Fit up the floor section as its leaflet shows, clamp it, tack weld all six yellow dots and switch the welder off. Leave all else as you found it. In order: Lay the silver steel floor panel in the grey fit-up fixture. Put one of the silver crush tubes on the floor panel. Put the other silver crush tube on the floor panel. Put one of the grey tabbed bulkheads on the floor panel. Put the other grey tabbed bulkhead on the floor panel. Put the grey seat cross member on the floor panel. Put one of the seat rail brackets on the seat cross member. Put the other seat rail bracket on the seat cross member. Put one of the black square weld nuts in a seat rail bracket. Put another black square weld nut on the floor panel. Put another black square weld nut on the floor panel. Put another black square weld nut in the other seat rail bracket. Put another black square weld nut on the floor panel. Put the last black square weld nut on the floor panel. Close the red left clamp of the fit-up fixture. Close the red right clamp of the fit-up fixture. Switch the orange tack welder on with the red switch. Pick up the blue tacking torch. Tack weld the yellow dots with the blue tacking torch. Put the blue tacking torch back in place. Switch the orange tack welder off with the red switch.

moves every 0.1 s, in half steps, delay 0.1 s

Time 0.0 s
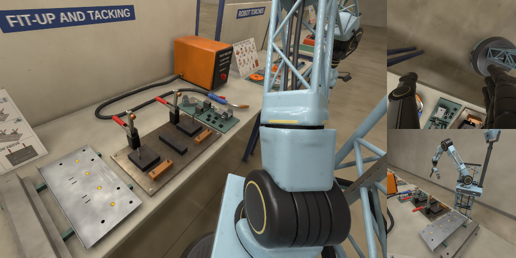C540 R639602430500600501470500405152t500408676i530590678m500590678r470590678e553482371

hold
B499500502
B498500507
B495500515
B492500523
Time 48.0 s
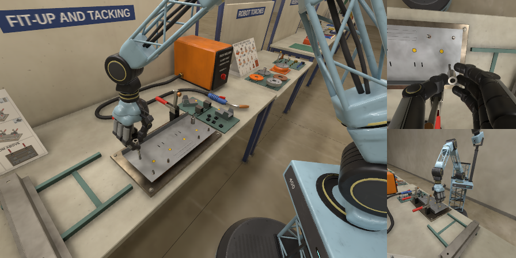C540 R451619374496600495435493425016t500481675i530513676m500521678r470513676e545483357

Rt500508497i500499500m500487496r500499500
R500498500
hold
hold
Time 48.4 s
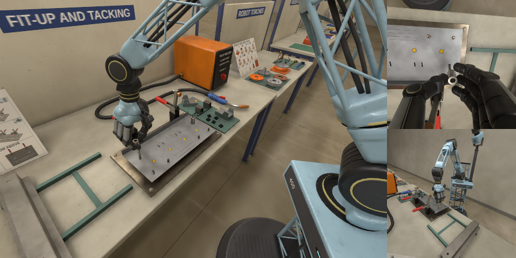C540 R451619374496600495435493425016t500482675i530512676m500521679r470512676e545482357

hold
R502502504
R503506507498500501500
R503512507
R502518504
R499526498
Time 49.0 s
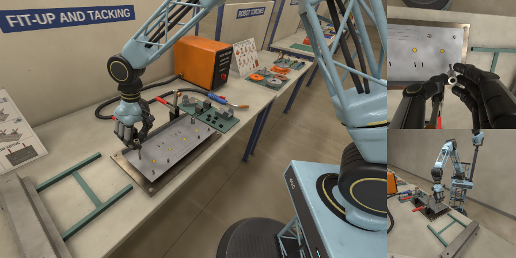C540 R451621376495600494435492425016t500482675i530512676m500521679r470512676e545483359

R501534497
R502542499
R500546500
R500544500
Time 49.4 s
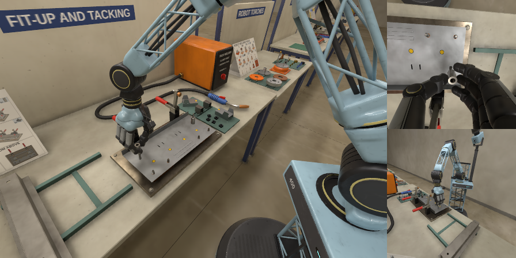C540 R451628375495600494435492425016t500482675i530512676m500521679r470512676e541487361

R500540500
R502528499
R500520500
hold
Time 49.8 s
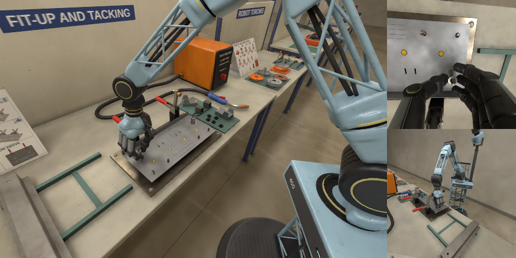C540 R451635375495600494435492425016t500482675i530512676m500521679r470512676e538490362

R500502500
hold
hold
Rt500504499m500493498
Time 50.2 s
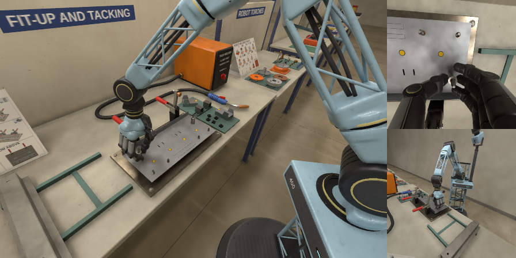C540 R451636375495600494435492425016t500482675i530512676m500521679r470512676e538490362

Rt500499500m500499500
Ri500501500m500501500r500501500
hold
Rt500499500i500502500m500501500r500502500
Ri500502500r500502500
Rt500495499i500506500m500505499r500506500
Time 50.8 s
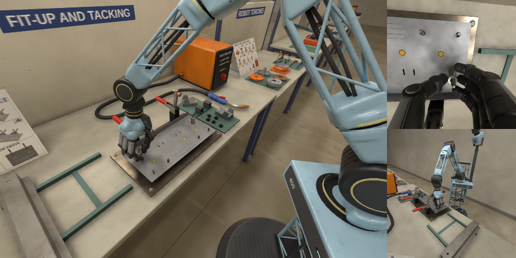C540 R451636375495600494435492425020t500479676i530514676m500523679r470513676e538490362

Rt500491500i500511501m500507499r500512501
Rt500489500i500514501m500509499r500515501
Rt500488500i500515501m500510500r500515501
Rt500488500i500514501m500511500r500513501
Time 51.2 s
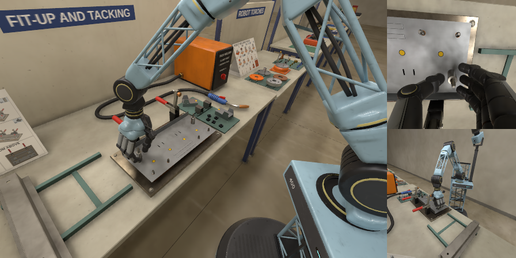C540 R451636375495600494435492425040t500469676i530528677m500532678r470528677e538490362

Rt500488500i500513501m500511500r500513501
Rt500488500i500512500m500511500r500512500
Rt500488500i500511500m500511500r500511500
Rm500507500r500508500
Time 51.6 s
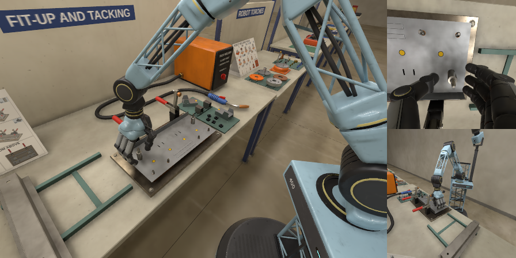C540 R451636375495600494435492425067t500455676i530543678m500545678r470543678e538490362

Rm500502500
Rr500502500
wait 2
R500496500
R500486500
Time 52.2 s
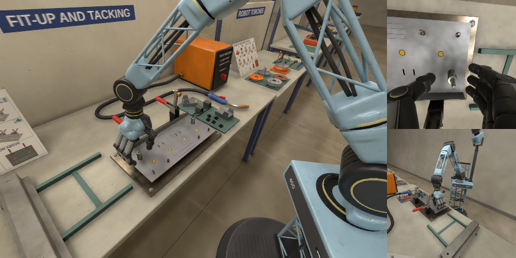C540 R451636375495600494435492425074t500450676i530547678m500548678r470547678e538490362

R500470500
R506454499
R514440498
R541434493
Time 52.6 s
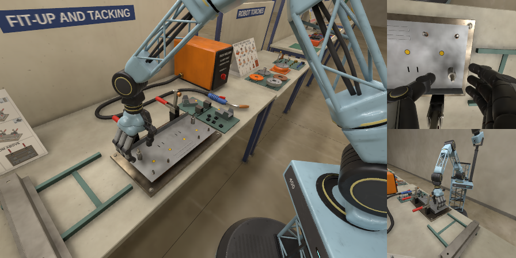C540 R452628375495600494435492425074t500450676i530547678m500548678r470547678e543485360

R576438488
R602446498
R612454520
R604468552
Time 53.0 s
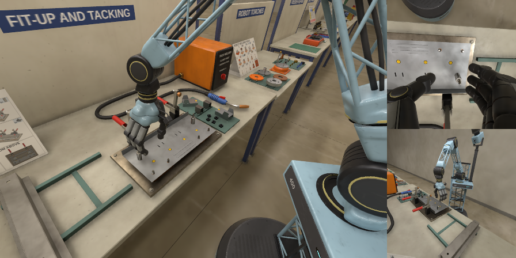C540 R470616375494600495435492425074t500450676i530547678m500548678r470547678e559473355

R592484584
R581496602
R575500609501500497500
R575502609
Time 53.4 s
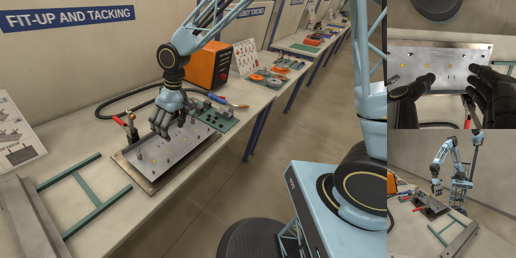C540 R487614394495600494435492425074t500450676i530547678m500548678r470547678e570471359

R573500610
R573500610
R573500610
R572500608
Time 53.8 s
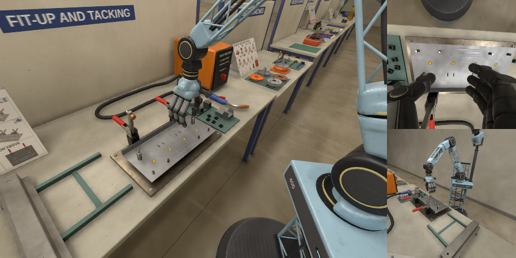C540 R502614416495600495435493424074t500450676i530547678m500548678r470547678e576472366

R572500608
R570502609
R573502610
R568508612
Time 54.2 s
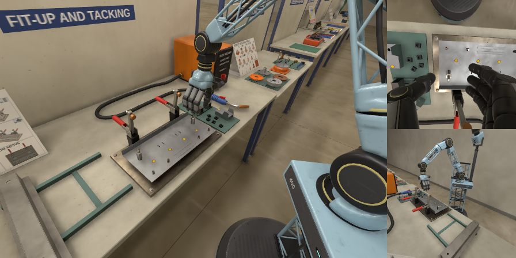C540 R517614438496600495435493424074t500450676i530547678m500548678r470547678e582475375

R560516614
R545528616
R533540619e509558579
R522552617
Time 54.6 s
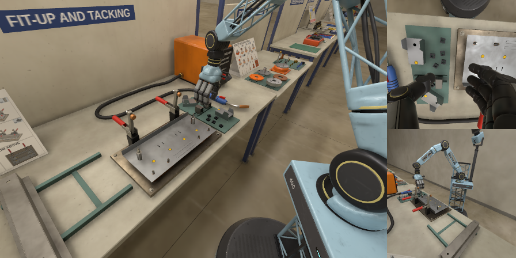C540 R527619462496600494435493424074t500450676i530547678m500548678r470547678e585484389

R515558616
R507558609
R505554599
R503546580
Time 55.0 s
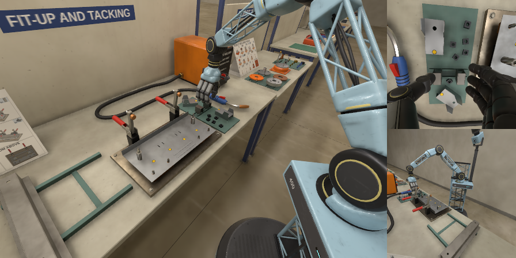C540 R529631484496600494435493425074t500450676i530547678m500548678r470547678e584500405

R501532556
R499516531
R497506512
hold
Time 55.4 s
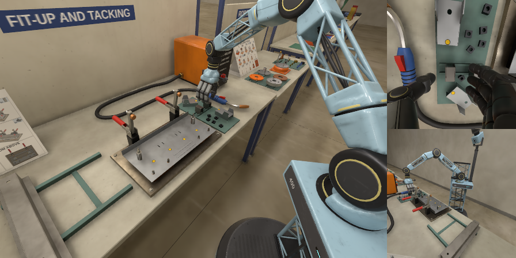C540 R529635493496600495435493425074t500450676i530547678m500548678r470547678e583507411

hold
R500498500
hold
hold
hold
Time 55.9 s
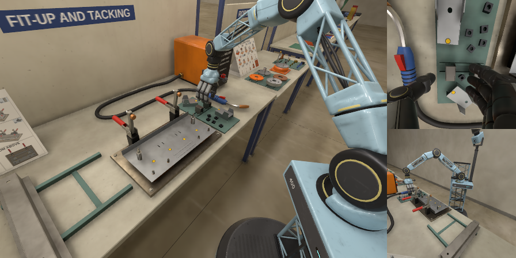C540 R529635493496600495435494425074t500450676i530547678m500548678r470547678e583507411

R502514499500498500500t500504500i500497500m500496500r500497500
R502530499t500507500i500493500m500493500r500493500
R502540499500498500500t500510500i500490500m500490500r500490500
R500536500t500511500i500489500m500489500r500489500
R501526497t500512500i500488500m500489500r500488500
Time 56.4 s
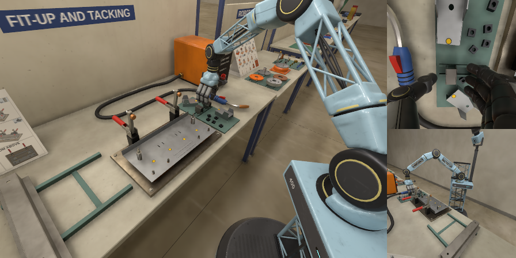C540 R529641493496600495436494424059t500458676i530539678m500540678r470540678e582510413

R500518500t500512500i500488500m500489500r500488500
R500508500t500512500i500488500m500489500r500488500
Rt500512500i500489500m500488500r500489500
Rt500512500i500489500m500488500r500489500
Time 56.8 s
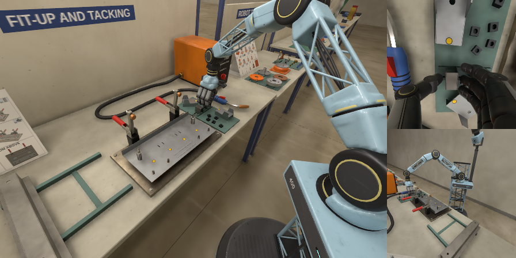C540 R529645493496600495436494424032t500471676i530525678m500526678r470525678e582512413

Rt500505500i500495500m500495500r500495500
Rt500501500i500499500m500498499r500499500
Rt500507497i500498499m500494498r500498499
Rt500514495i500495498m500491497r500494498
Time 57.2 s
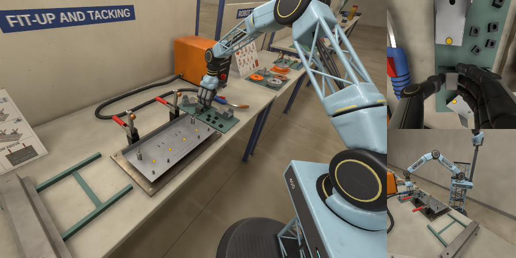C540 R530644493496600495436494424025t500475677i530519678m500523679r470520679e582512413

Rt500518493i500493497m500489496r500492497
Rm500488496
R500490500m500486496r500491497
R500472500i500499500m500485495
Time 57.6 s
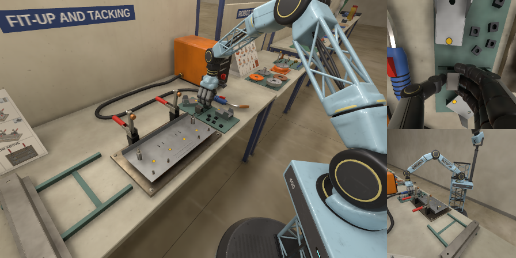C540 R530644493496600495436494424022t500478675i530513676m500524679r470519678e582511413

R498452490
R495436469
R493426444m500483494r500498499
R492420423
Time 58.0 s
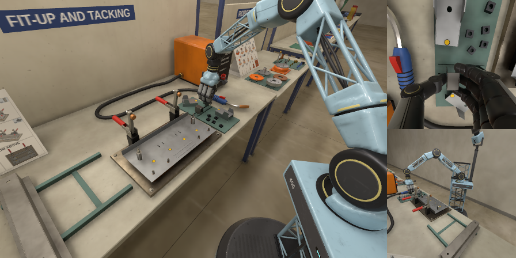C540 R529635489496600495436494424022t500479675i530514676m500524679r470514676e583502407

R487426407
R482434401
R471446397
R463460394
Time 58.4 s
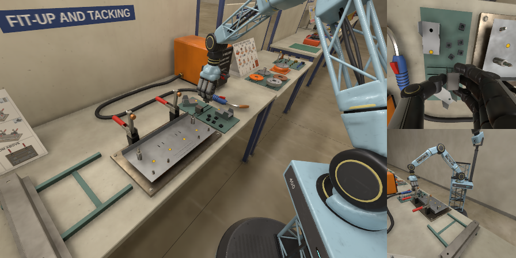C540 R526620470496600496436494424022t500479675i530514676m500524679r470514676e584487392

R452476392
R446488393
R441496393497502499500
R441498393r500499500
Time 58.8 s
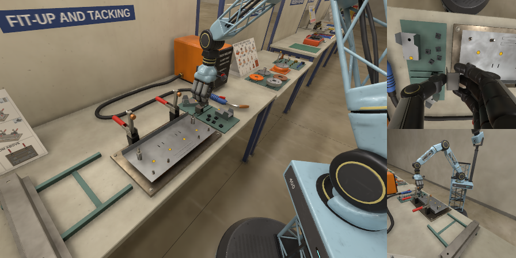C540 R516616449496600496436494424022t500479675i530514676m500524679r470514676e581479380

R442500395
R442500395
R437512403500500500500
R431532415
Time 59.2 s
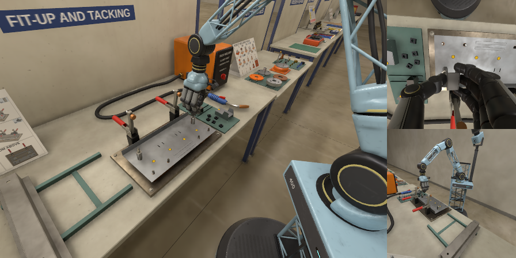C540 R504616427496600495435494424022t500479675i530514676m500524679r470514677e575475371

R431556439
R438574469
R453572493
R468556501i500499500m500482493
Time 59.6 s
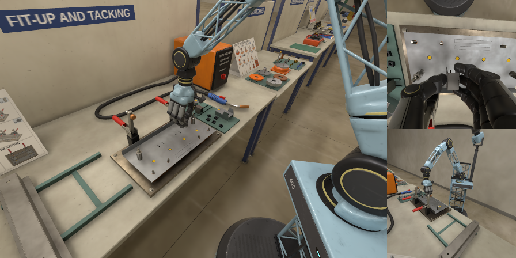C540 R491628417497600495435494424022t500479675i530514676m500524679r470514677e564482375

R481530502
hold
R498502501
hold
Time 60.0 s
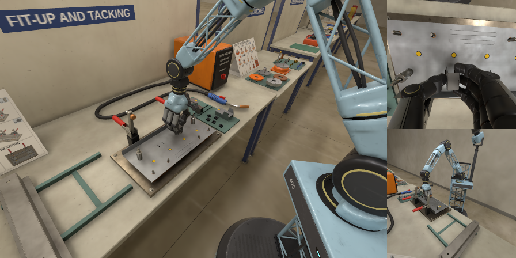C540 R488634417496600495435494424022t500479675i530514677m500524679r470514677e561485377

hold
hold
R504500505495502504500
R506502508491502509500
R506506508
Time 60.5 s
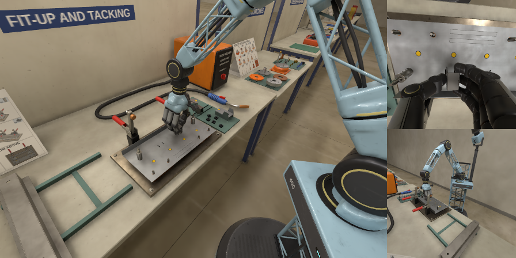C540 R488634417494600494434491425022t500479675i530514677m500524679r470514677e563485379

R503506503
R498508496498500501500
R500510500
R501512502
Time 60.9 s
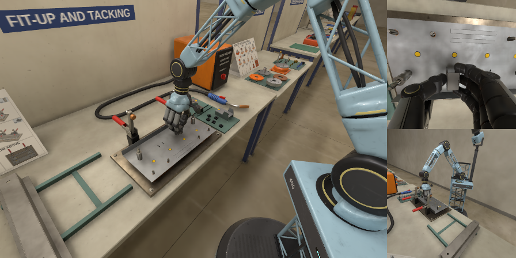C540 R488636418492599491434488425022t500479675i530514677m500524679r470514677e564486381

R500510500
hold
Ri500500501m500481493r500499500
R500500500
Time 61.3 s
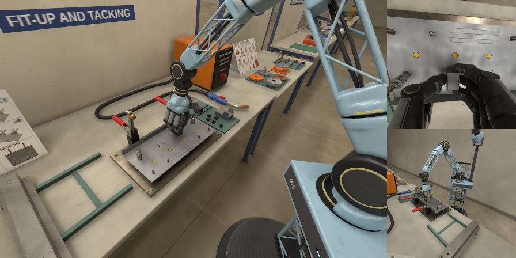C540 R488637418492599491434488426022t500479675i530514677m500524679r470514677e563487382

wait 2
Rt500507498m500490497r500499500
Rt500499500m500499500r500500499
Ri500501500m500501500r500501500
Rt500499500
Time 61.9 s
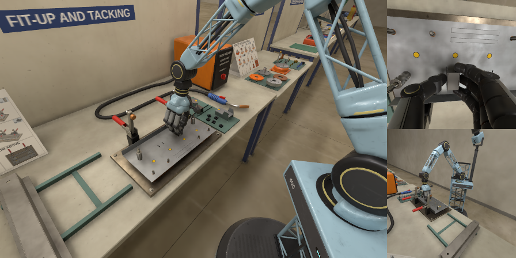C540 R488637418492599491434488426025t500477675i530514677m500526679r470515677e563487382

Ri500502500m500500499r500502500
Rt500499500i500503500m500501500
Rt500495500i500507500m500504500r500506500
Rt500491500i500515500m500507499r500514501
Rt500488500i500519500m500510498r500519501
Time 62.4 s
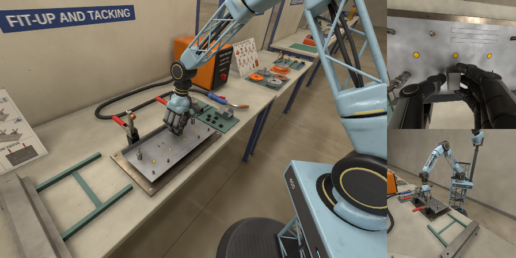C540 R488638418492599491434488426035t500473676i530520677m500531679r470521677e563487382

Rt500487500i500522500m500512498r500523500
Rt500487500i500525499m500513498r500524499
Rt500488500i500522499m500512499r500521499
Rt500488500i500509500m500508500r500508500
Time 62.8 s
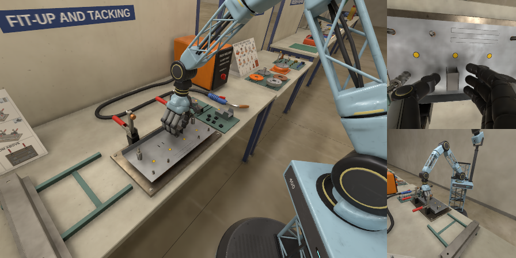C540 R488637418492599491434488426065t500459676i530548676m500547677r470548677e563487382

Ri500501501m500503501r500500501
Rt500495500i500497502m500499501r500496501
Rm500497501
R500498500
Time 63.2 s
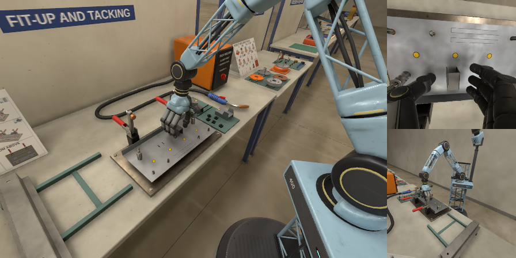C540 R488637418492599491434488426075t500451676i530549678m500549678r470548678e563487382

R500496500i500499500
R500486500
R500470500
R508454499
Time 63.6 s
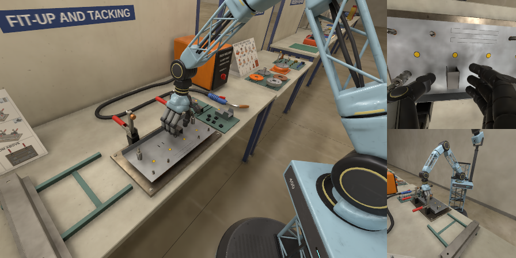C540 R488635418492599491434488426073t500451676i530548678m500547678r470547678e564486381

R521442502
R550442504502500499500
R587452509
R610466525502500499500
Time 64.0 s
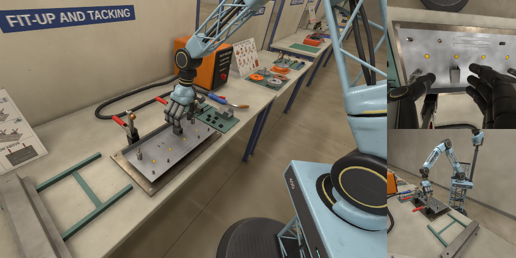C540 R498624419492599492435489425073t500451676i530548678m500548678r470547678e573478375

R610478554
R591488582501500497500
R572496606
R556502620503500497500
